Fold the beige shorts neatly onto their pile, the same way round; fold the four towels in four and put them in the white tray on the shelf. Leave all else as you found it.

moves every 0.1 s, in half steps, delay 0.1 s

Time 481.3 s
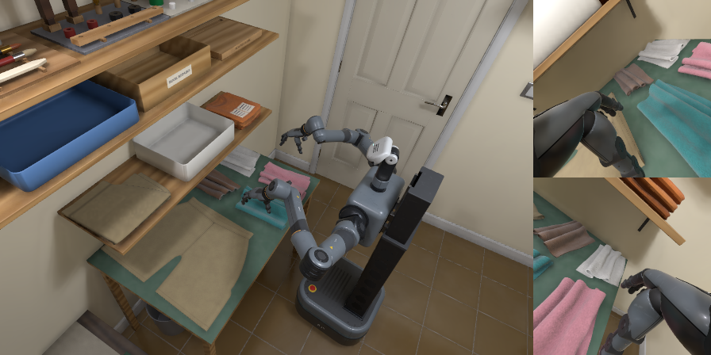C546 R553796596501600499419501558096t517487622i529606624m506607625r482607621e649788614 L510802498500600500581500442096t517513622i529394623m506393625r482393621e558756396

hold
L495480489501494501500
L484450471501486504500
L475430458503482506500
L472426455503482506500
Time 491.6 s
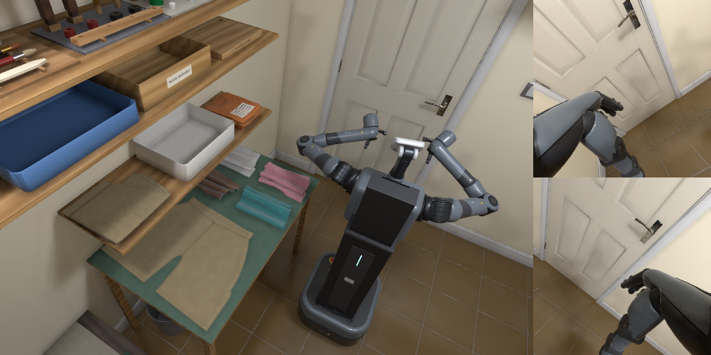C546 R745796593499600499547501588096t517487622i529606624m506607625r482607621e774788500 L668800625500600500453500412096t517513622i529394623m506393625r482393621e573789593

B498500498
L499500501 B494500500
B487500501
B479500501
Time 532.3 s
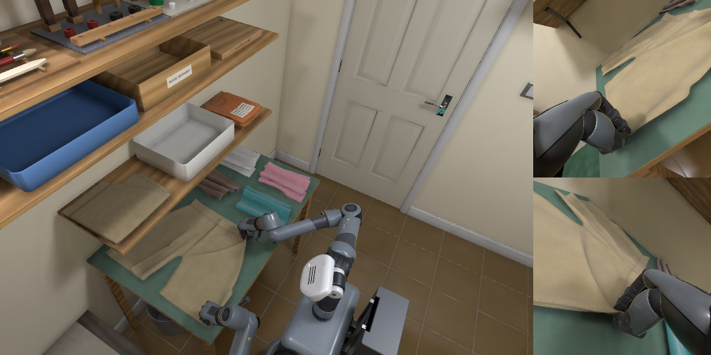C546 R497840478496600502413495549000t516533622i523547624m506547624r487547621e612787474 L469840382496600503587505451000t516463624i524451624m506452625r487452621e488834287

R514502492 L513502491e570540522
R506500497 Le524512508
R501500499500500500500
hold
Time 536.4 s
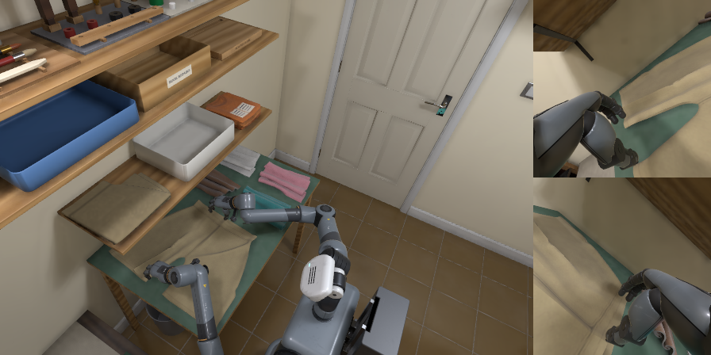C546 R463826501482598511415479548060t517508624i527584625m506585625r484585621e583797479 L412827417482598509585521452060t517492624i527415625m506415624r484415621e480828332

R464510523504500504500 L429512547504500504500e460448516
R467514523 L428514546503500506500e469448526
R467516523501500504500 L429516547503500506500e482448539
R470516520501500504500 L435516547504500504500e480440538
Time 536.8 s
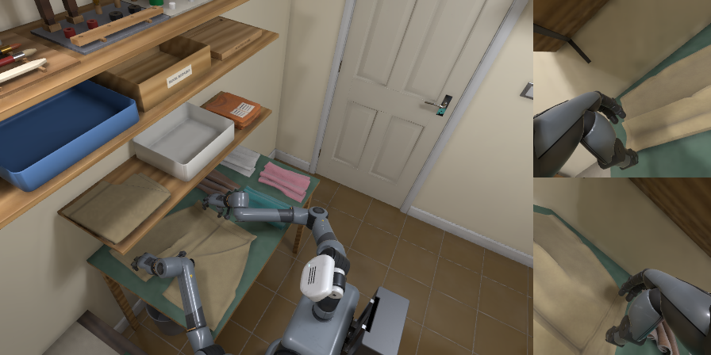C546 R455829506479597512415476548060t517508624i527584625m506585625r484585621e575800478 L397829427479597511585523453060t517492624i527415625m506415624r484415621e472817338

R481510512 L459512527504500504500e485462519
L483504505
hold
hold
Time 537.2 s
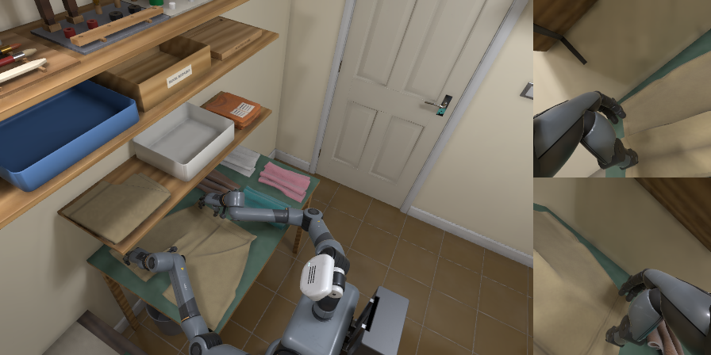C546 R451831509478597513416475547060t517508624i527584625m506585625r484585621e571801477 L388831433477597512584526453060t517492624i527415625m506415624r484415621e470809343

R500500500
R497502497 L499500496 B501500499
R499500493 L500500492 B502500497
R499498490 L503500489 B503500494
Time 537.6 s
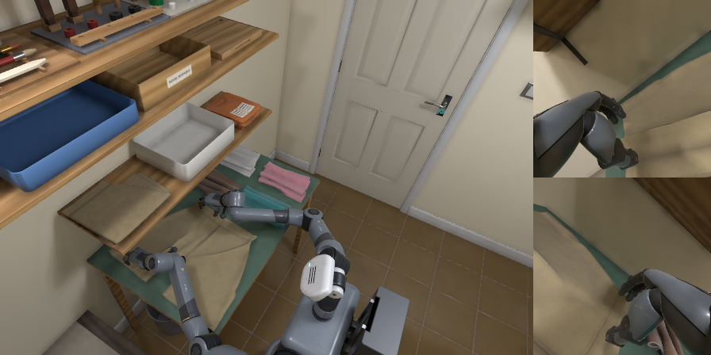C546 R451831509478597513416474547060t517508624i527584625m506585625r484585621e571801477 L388831433477596512584526453060t517492624i527415625m506415624r484415621e469809343

R502500490501498501500 L506500486500498500500 B505500491
R502500487 L505500482 B506500488
R499500482500498500500 L504502475499496499500 B508500486
R495500474500496500500 L504502466 B509500484
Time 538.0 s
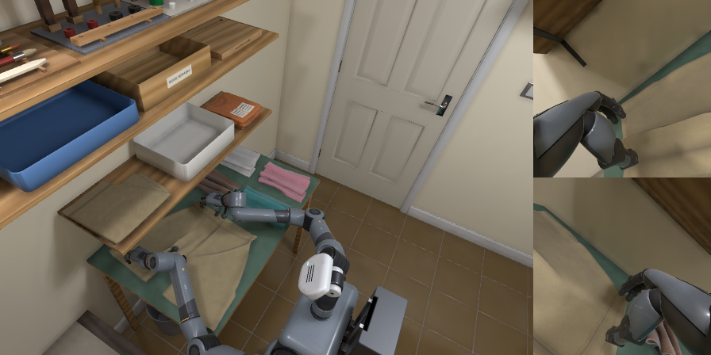C546 R453831510477596514417473548060t517508624i527584625m506585625r484585621e573802478 L389831435477596513584527452060t517492624i527415625m506415624r484415621e467812343

R490500469500494500500 L503500459500496500500 B510500483
R487502466499494499500 L502500452500494500500 B510500481
R483500461500494500500 L500500448500492500500 B511500480
R482500457500494500500 L501500442500492500500 B512500478
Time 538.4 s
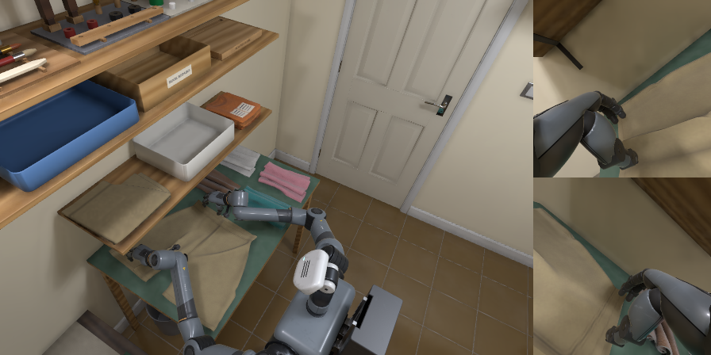C546 R455831512478597514417474550060t517508624i527584625m506585625r484585621e575803479 L390831438477596513583526451060t517492624i527415625m506415624r484415621e463816343

R480500455500492500500 L501500439499492499500 B513500477
R477500455500492500500e489500500 L498500436499492499500 B514500476
R475500452500492500500 L498500433500492500500 B514500476
R473498451500490500500 L495502431500492500500e499518446 B514500476
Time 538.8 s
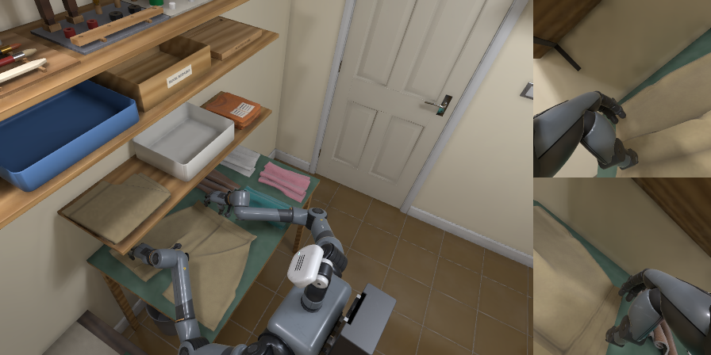C546 R457831513478596514418474551060t517508624i527584625m506585625r484585621e576804481 L391831440477596513582526450060t517492624i527415625m506415624r484415621e458822344

R472500447500490500500 L495502428499490499500 B513500476
R472498450500490500500 L495500428499490499500 B513500477
R472500450499490501500 L495500431500492500500 B513500477
R472500452500492500500 L494500432500492500500 B513500478
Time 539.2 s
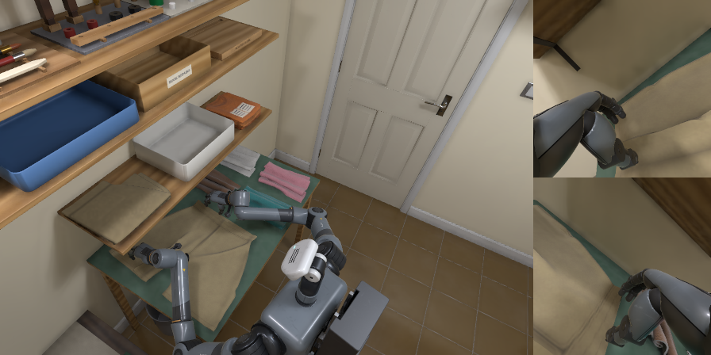C546 R457831513478596514418474551060t517508624i527584625m506585625r484585621e577805483 L391831440477596513582526450060t517492624i527415625m506415624r484415621e453826343

R472502452500492500500 L494500435499492499500 B512500479
R473500457500492500500 L494500438499492499500 B511500481
R475498458500492500500 L495500439500492500500 B510500482
R474498461500492500500 L495500445500492500500 B509500484
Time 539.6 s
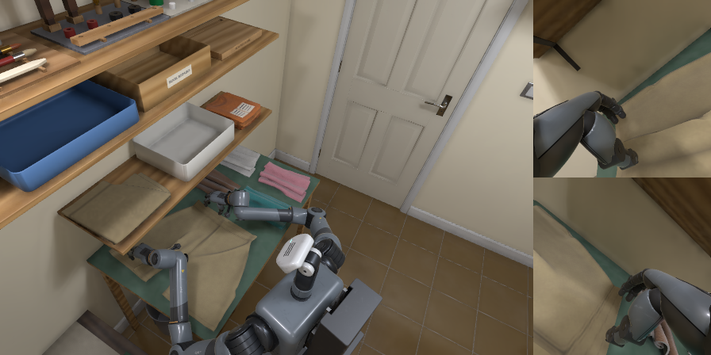C546 R456831513478596514418474551060t517508624i527584625m506585625r484585621e576807484 L390831439478597514582526449060t517492624i527415625m506415624r484415621e450829343

R476500462500492500500 L493498449500492500500 B508500486
R477500470500494500500 L492500456499492499500 B507500489
R478500474500494500500 L494500462497494500500e501500472 B505500491
R482498478500494500500 L494500467499496501500e499498473 B504500494
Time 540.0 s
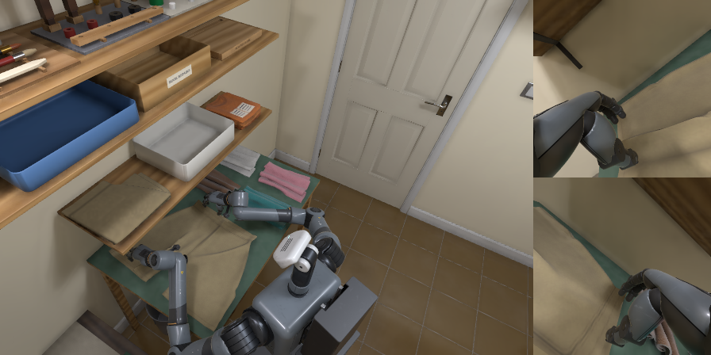C546 R455831512478596514417474550060t517508624i527584625m506585625r484585621e575808485 L390831438478597513583526451060t517492624i527415625m506415624r484415621e448831343

R486498483 L495500474500496500500 B503500496
R486498488499498501500 L495500483
R488500493500498500500 L493500487500498500500
R492500494500498500500 L496498490500498500500
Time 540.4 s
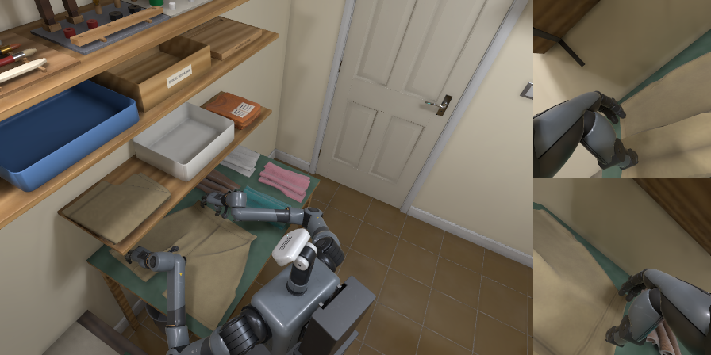C546 R452831510477596513417474549060t517508624i527584625m506585625r484585621e572809485 L389831435477597513584526452060t517492624i527415625m506415624r484415621e447831341

R496500496 L499498493
hold
hold
hold
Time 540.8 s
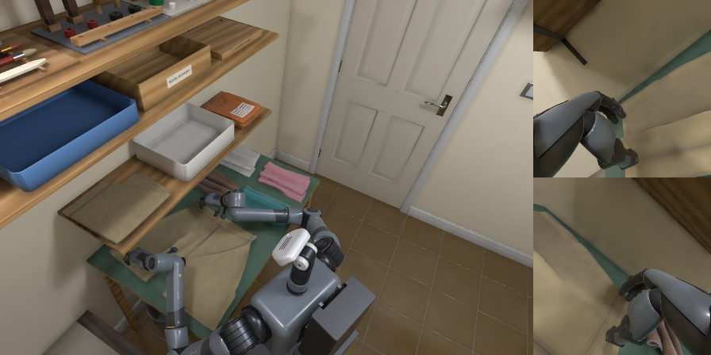C546 R451831509477597513416474548060t517508624i527584625m506585625r484585621e571809485 L388831434477597513584526452060t517492624i527415625m506415624r484415621e447831340

R485500511497500497500 L472500520499500496500
R468500522496500493500 L444500539496500493500
R459504527493500490500 L430502549495500491500
R459506530493500490500 L433506549495500491500
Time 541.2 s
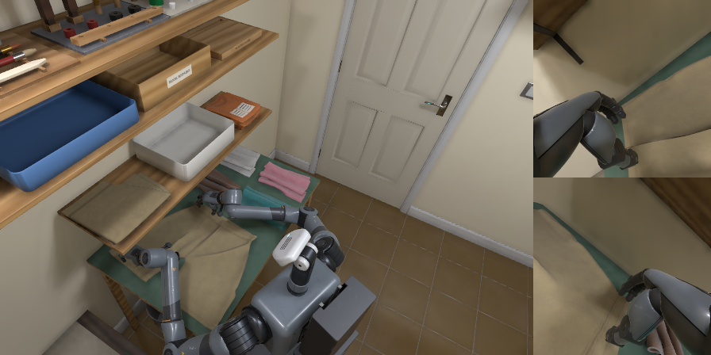C546 R447831512481598511415478548060t517508624i527584625m506585625r484585621e567807485 L380831439481598511585522452060t517492624i527415625m506415624r484415621e444829345

R461504528495500491500 L436504546495500491500
R462506530496500490500 L439504546495500491500
R459510533496500490500 L438506547495500491500
R456510533493500490500 L438510547496502490500
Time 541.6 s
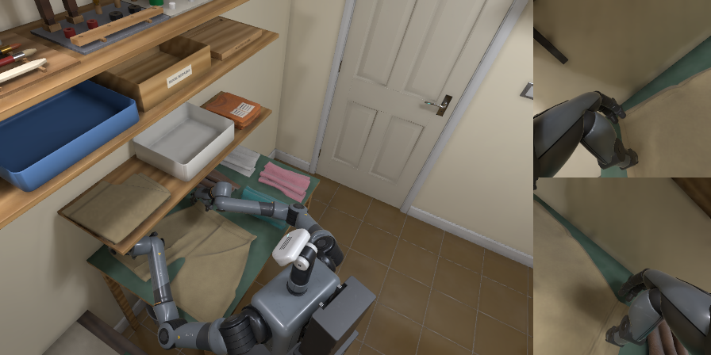C546 R438833518489599507414487549060t517508624i527584625m506585625r484585621e554802485 L367833448488599506586513451060t517492624i527415625m506415624r484415621e439820359

R458514531493500487500 L440516545493500487500
R461522531491500484500e411450466 L446522542491500484500e492414585
R472516523493500487500e432456471 L464514529493500490500e495428562
L481502509
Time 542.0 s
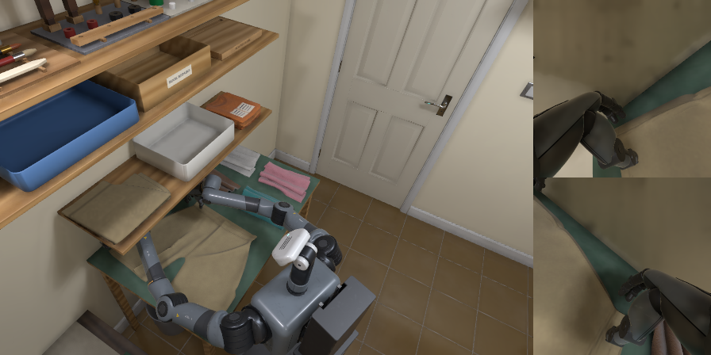C546 R430837525499600500413499549060t517508624i527584625m506585625r484585621e537794479 L355837457500600500587500451060t517492624i527415625m506415624r484415621e436805376

R500498500 L497498500500500500500
hold
L501500501
hold
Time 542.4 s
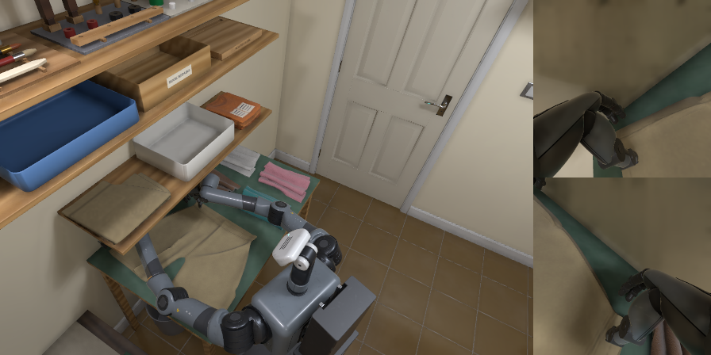C546 R429837525500600500413500549060t517508624i527584625m506585625r484585621e533791477 L354837458500600500587500451060t517492624i527415625m506415624r484415621e436800380

hold
R504506499499500499500 L496506498
R509514497 L492514500500500497500
R509520497497500497500 L490518501
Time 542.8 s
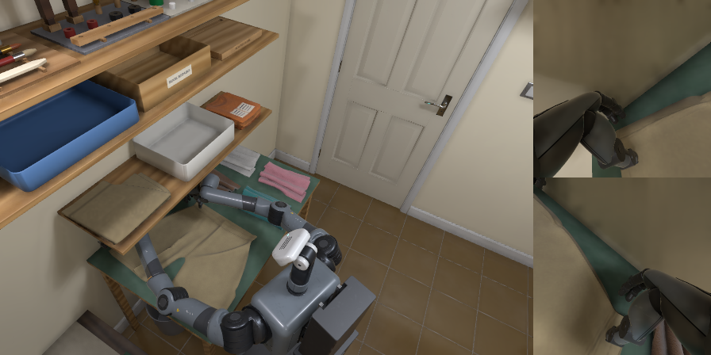C546 R430838525501600500413501549060t517508624i527584625m506585625r484585621e533792477 L354838457500600500587500451060t517492624i527415625m506415624r484415621e436800380

R508518500 L491516503500500497500
L494510500499500499500
R503502500
hold
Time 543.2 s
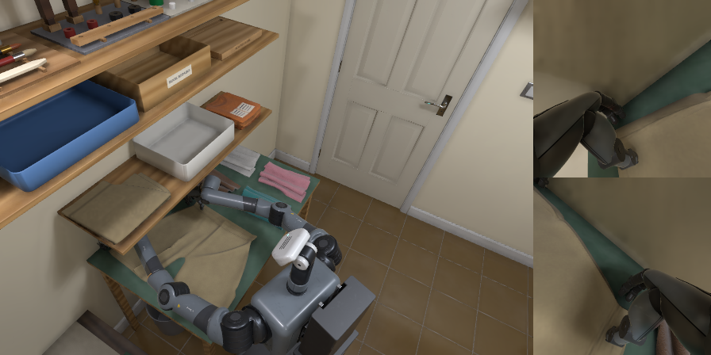C546 R431841525502600499413502549060t517508624i527584625m506585625r484585621e534793478 L352841458502600499587498451060t517492624i527415625m506415624r484415621e437797383

R501500499
hold
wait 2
R500502500 L500502500
R500504500 L500504500
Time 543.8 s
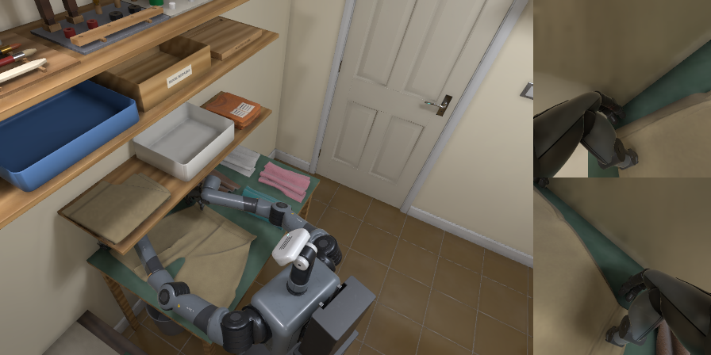C546 R431841525502600499413502549060t517508624i527584625m506585625r484585621e534793478 L352841458502600499587498451060t517492624i527415625m506415624r484415621e437797383

R500506500 L500506500
R500506500 L501506499
R500506500 L501506499
R500506500t500501499 L500506500
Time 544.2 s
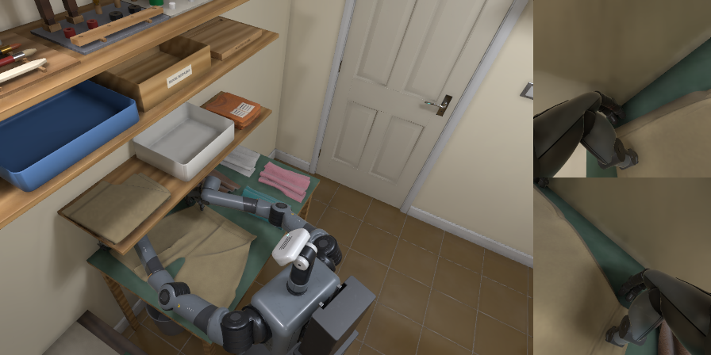C546 R431842525502600499413502549060t517508624i527584625m506585625r484585621e534794478 L352842458502600499587498451060t517492624i527415625m506415624r484415621e437798383

R501508499 L500506500
L501504501
hold
L499504501
hold
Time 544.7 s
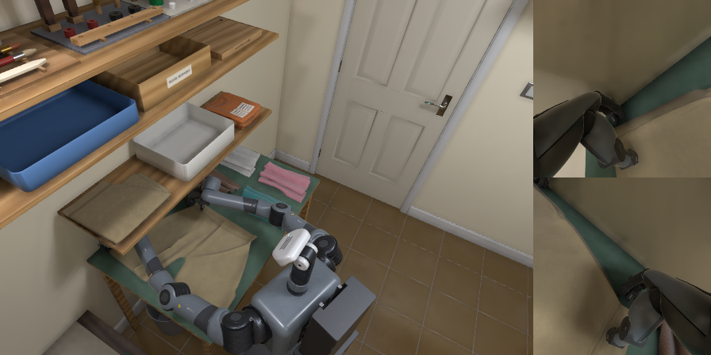C546 R432843525502600499413502549060t517508623i527584625m506585625r484585621e534794477 L352843458502600499587498451060t517491624i527415625m506415624r484415621e437798383

hold
Rt500504500i500497500m500497500r500497500 Lt500497500i500503500m500503501r500503500
Rt500506500i500495500m500495500r500495500 Lt500494500i500505500m500505501r500505500
Lm500505500
Rt500506501i500495500m500495500r500495500 L500506500i500505500m500505500r500505500
